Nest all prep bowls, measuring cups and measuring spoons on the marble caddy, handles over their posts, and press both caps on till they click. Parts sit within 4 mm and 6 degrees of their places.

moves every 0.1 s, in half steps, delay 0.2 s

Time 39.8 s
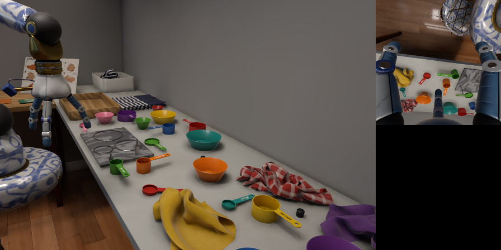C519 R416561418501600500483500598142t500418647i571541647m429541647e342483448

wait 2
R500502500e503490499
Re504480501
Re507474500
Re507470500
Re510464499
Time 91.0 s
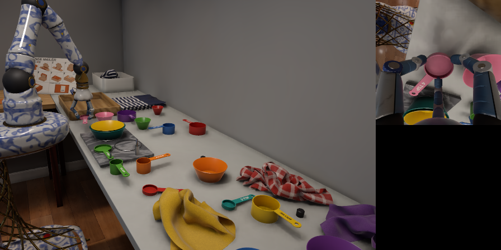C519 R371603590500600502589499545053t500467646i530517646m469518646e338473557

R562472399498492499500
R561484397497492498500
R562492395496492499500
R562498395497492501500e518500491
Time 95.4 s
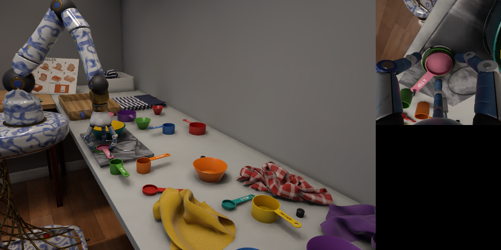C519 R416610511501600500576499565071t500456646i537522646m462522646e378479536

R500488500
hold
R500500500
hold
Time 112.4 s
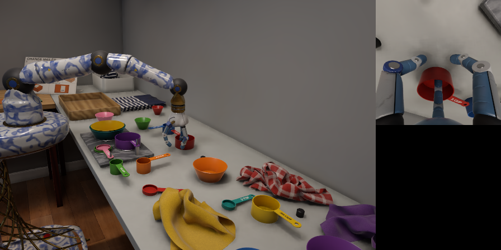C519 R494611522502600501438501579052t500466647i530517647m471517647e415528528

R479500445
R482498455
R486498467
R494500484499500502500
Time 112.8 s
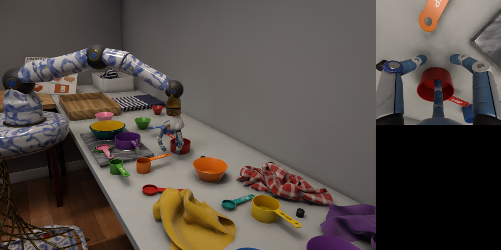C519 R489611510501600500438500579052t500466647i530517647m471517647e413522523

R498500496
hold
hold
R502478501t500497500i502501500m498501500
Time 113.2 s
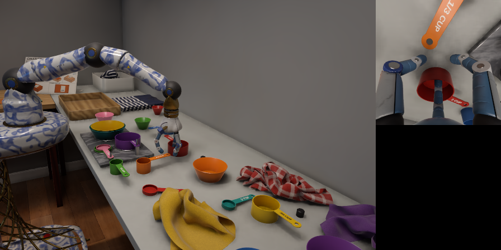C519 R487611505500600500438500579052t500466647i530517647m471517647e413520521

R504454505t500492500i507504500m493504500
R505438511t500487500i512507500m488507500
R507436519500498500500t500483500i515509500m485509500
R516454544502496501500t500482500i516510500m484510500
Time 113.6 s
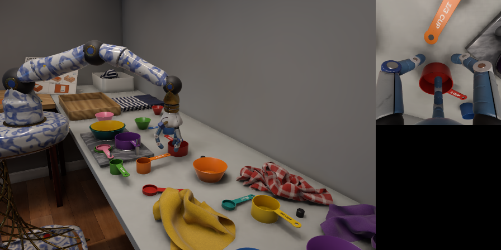C519 R488605506500600500438500579060t500461647i533519647m467519647e412518521

R525478567502494501500t500482500i516510500m483510500
R526494563t500482500i516510500m483510500
R518500545500498500500
R509500523500498500500i507504499
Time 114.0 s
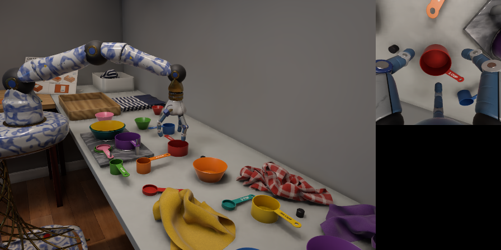C519 R492596517500600500436500577104t500440647i551530647m448530647e412518524

Rm498501499
hold
hold
hold
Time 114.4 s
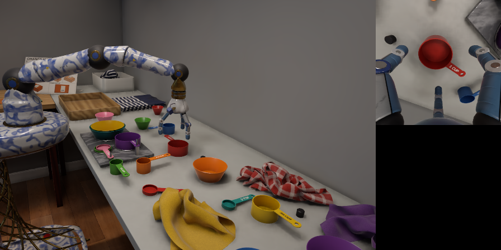C519 R494596521500600500435500576124t500430647i560535647m440535647e414523526

hold
hold
R501500498
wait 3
R503512499500488500500t500507500i495497500m505497500
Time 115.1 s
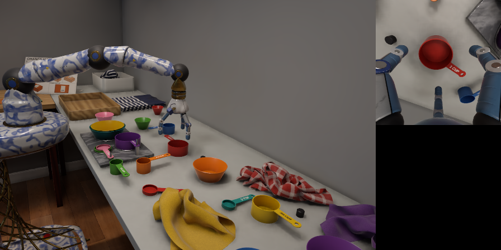C519 R494596521500600500435500576124t500430647i561535646m440535646e414523526

R504528498500474500500
R507540497500470500500t500505500i495497500
R506546499500470500500i495497500m505497500
R503544499501482498500i495497500m505497500
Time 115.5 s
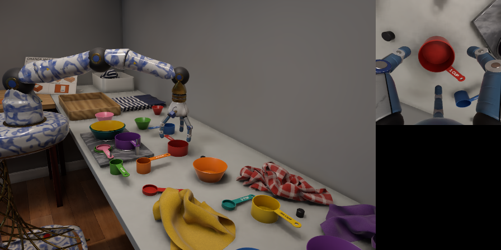C519 R495600520500600500426500567114t500436647i557533646m444533646e414525525

R500536500501494498500t500501500i495497500m505497500
R500518500t500502499i495497500m505497500
Rt500504499i495497500m505497500
Rt500504500i495497500m505497500
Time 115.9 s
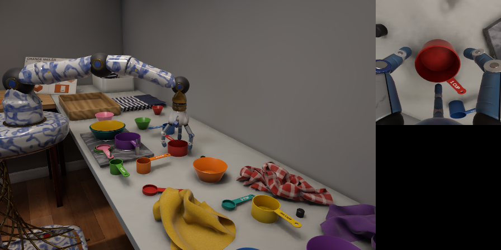C519 R495609520500600501419500558105t500437647i551530646m449530646e416530525

Rt500504500i495497500m505497500
Rt500504500i495497500m505497500
Rt500504500i495497500m505497500
Rt500504500i496497500m505497500
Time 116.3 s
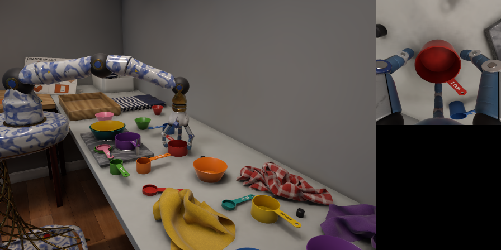C519 R495609520500600500419500558094t500442646i546527646m454527646e416530525

Rt500504500i500500501m500500501
Rt500504500m500501500
Rt500502500i496498500m504498500
Rt500504500i490494499m510494499
Rt500508500i486492498m514491498
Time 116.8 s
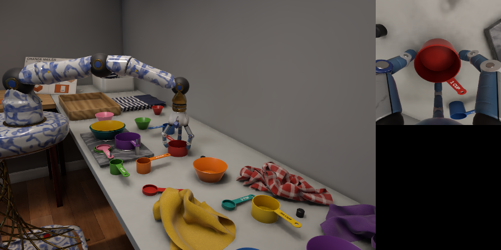C519 R495609520500600500419500558089t500446646i545526647m456526647e416530525

Rm513492498
Rt500509500m513494498
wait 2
R500476500i487494498
R497450501500504500500
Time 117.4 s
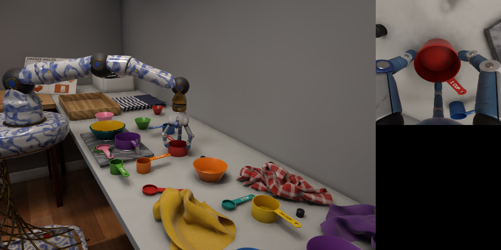C519 R495609520500600500419500558085t500446647i543524647m457524647e416530525

R490426501500516500500e487456513
R482416502499530502500e479444517
R471428505499548502500
R459452504499564502500
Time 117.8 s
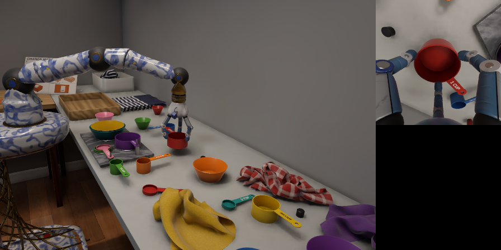C519 R494597520501600500424500565085t500447647i543524647m457524647e414525526

R455474503499572502500
R455488503499576502500
R455496503499576502500
R453498505499576502500
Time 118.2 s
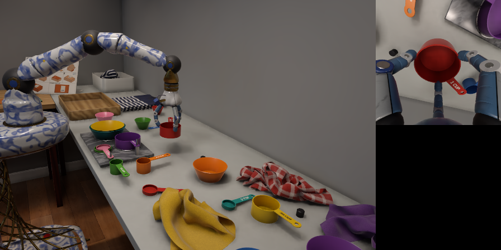C519 R485588521500600500465500594085t500447647i543524647m457524647e407509530

R453498505499576502500e471468533
R455498503499576502500
R455498503499576502500
R455500503499576502500
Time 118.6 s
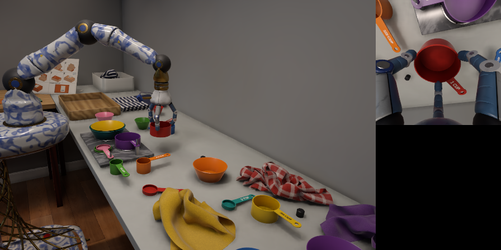C519 R475588522500600500523500597085t500447647i543524647m457524647e400500537

R453500505498576499500
R453498505498576499500
R455498503499576502500e472484532
R455498503501576503500e473488533
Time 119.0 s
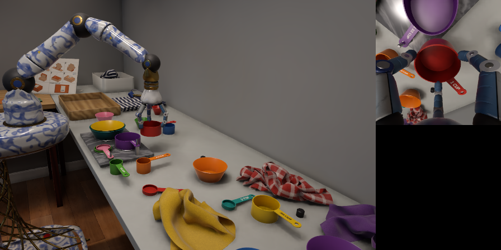C519 R464588523501600499574500568085t500447647i543524647m457524647e393493542

R453498505500576500500
R453498502500576500500
R455500503499576502500
R455498503499576502500
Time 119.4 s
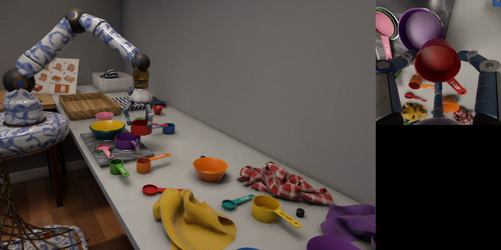C519 R454588524501600500599499515085t500447647i543524647m457524647e386489549

R456498505500572500500
R460498502500566500500e474496528
R470500502499552502500e481500526
R482500502499532502500e488500514
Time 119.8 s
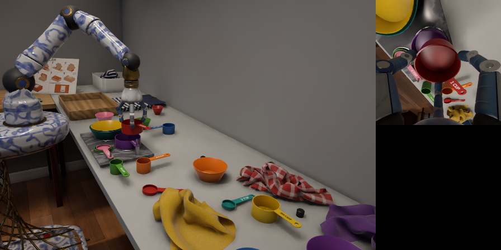C519 R444588525501600500591499459085t500447647i543524647m457524647e379486553

R490500501500516500500
hold
R500498500499500502500
hold
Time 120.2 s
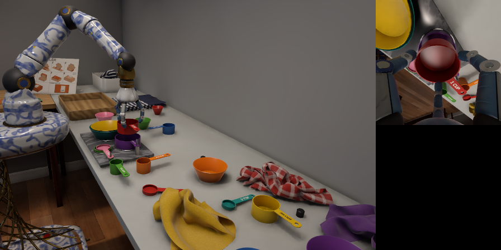C519 R440588525501600499580499440085t500447647i543524647m457524647e376486557

hold
R499516497501498498500
R498532496
R498536499
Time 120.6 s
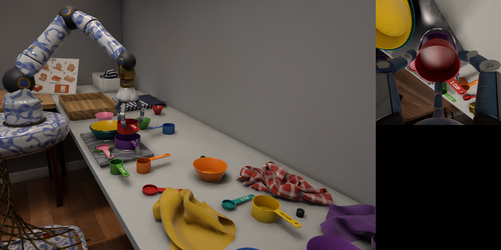C519 R440589525500600499580499440085t500447647i543524647m457524646e376486557

R498534499
R500534500
R500532500
R500528500
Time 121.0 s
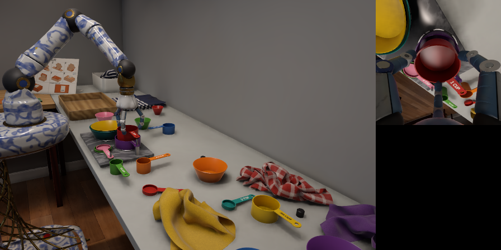C519 R440597524501600499581499441085t500447647i543524647m457524646e379489557

R498524499
R498514499
hold
Ri486495498
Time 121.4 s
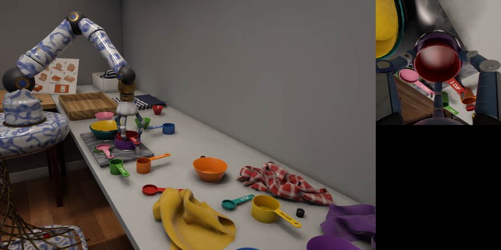C519 R440603524501600499581499441085t500447647i543524647m457524647e383491558

hold
Rt500506500i490496499m509495499
Rt500502500i497498500m503498500
Rt500499500i501500500m499500500
Rt500499500i501500500m499501500
Rt500498500i502501500m498501500
Rt500498500i502501500m498501500
Rt500494500i507504500m494504500
Rt500490500i513508500m489507500
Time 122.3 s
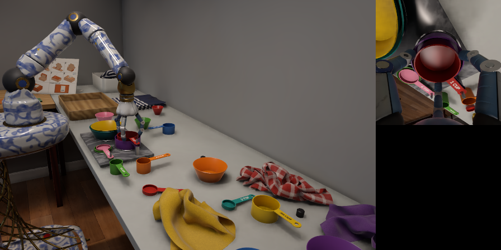C519 R440603524501600499581499441089t500445647i544525647m455525647e383491558

Rt500492500i515509499m490506500
Rt500496500i515509499
Ri516509498
R500500500502500501500i502501500
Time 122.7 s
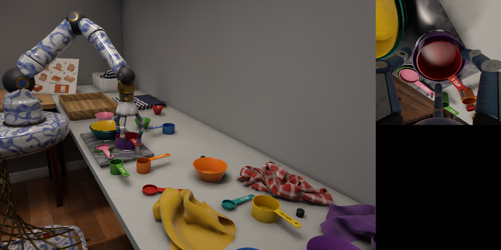C519 R440603524501600499581499441105t500436647i548528647m447531647e383491557

R500500500i496498500
hold
R502498501500498500500
R509480501500492500500
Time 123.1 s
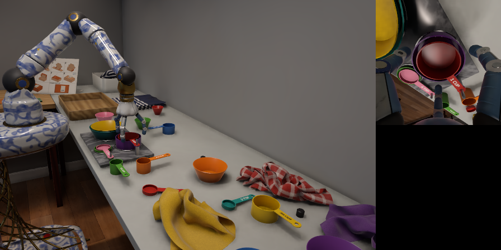C519 R440603524501600500581499441116t500436647i560534646m444532647e383491557

R521466504500482500500
R548472515500462500500
R573484524500442500500e530524494
R588494527500430500500e544536491
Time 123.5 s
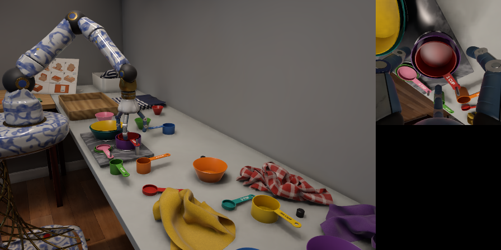C519 R442599525501600500585499447113t500435647i557533646m444532647e382490556

R594500529500424500500e553542482
R597500528503422499500e554548476
R597500528503422499500
R592502527501424498500
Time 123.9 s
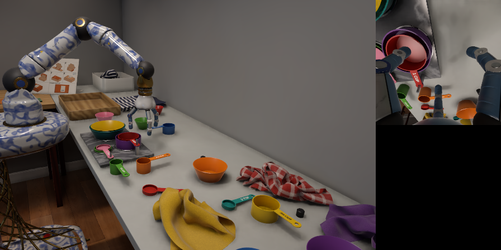C519 R461597531500600499600500495114t500435647i557533646m444532647e392498554

R583502526502430497500
R563502520504448498500
R542500513502466497500
R522500507501482498500
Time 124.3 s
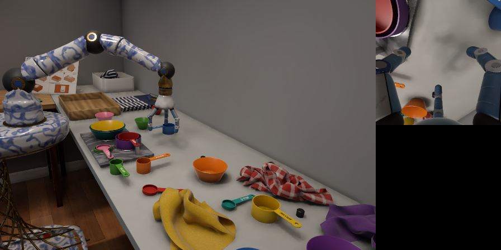C519 R481597537499600499587501550114t500435647i557533646m444532647e404511548

hold
R503500499501500498500
R500500500
hold
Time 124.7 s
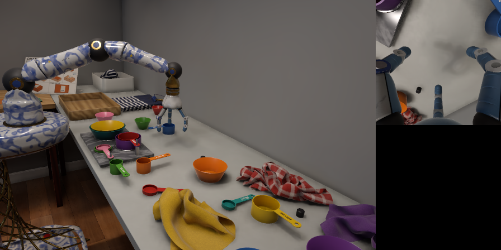C519 R487597539499600500577501564113t500435647i557533646m444532647e408517545

hold
hold
B500497500
B500492500
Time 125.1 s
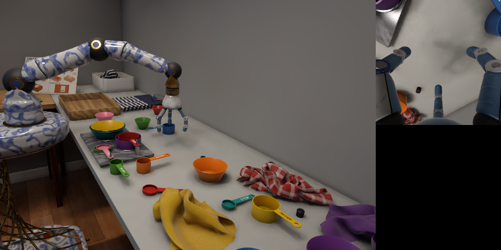C519 R487597539500600500577500563114t500435647i557533646m444532647e408517545

B500487500
B500482500
B500477500
B500472500
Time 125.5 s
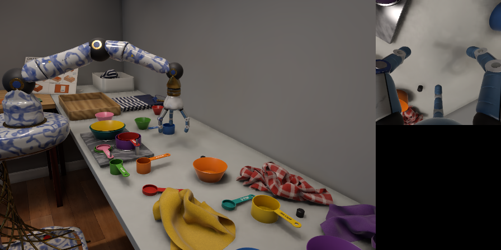C519 R489597535500600500577500563114t500435647i557533646m444532647e409517542

B500468500
B500463500
B500459500
B500455500
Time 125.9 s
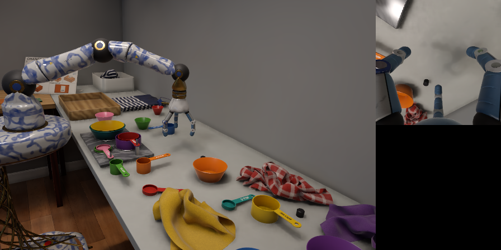C519 R496597524500600500577500563113t500435647i557533646m444532647e416517532

B500452500
B501449501
B501447501
B500445500
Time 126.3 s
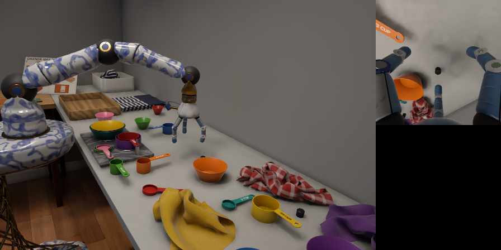C519 R507597506500600500577500563114t500435647i557533646m444532647e426517515

B500443500
B500441500
B500441500
B500441500
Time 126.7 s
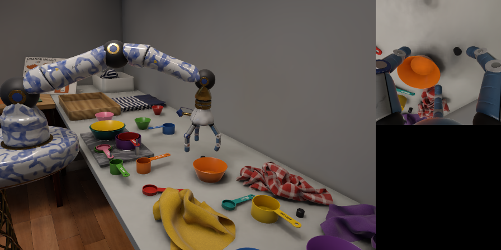C519 R520597485500600500577500563114t500435647i557533646m444532647e439517494

B500441500
B500441500
B500443500
B500445500
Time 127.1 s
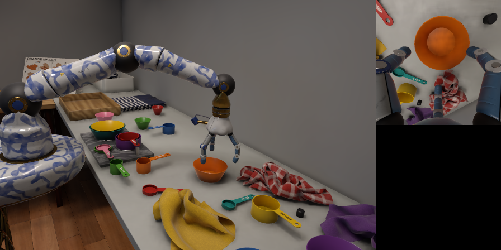C519 R533597463500600500577500563114t500435647i557533646m444532647e452517472

B501447501
B501450501
B500453500
B500457500
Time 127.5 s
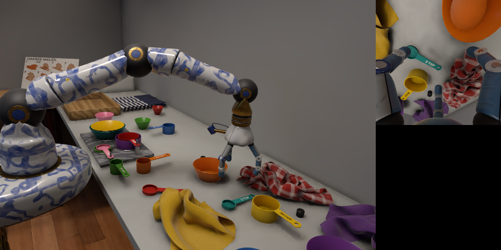C519 R546597443500600500577500564114t500435647i557533646m444532647e465517451

B500460500
B500465500
B500469500
B500473500
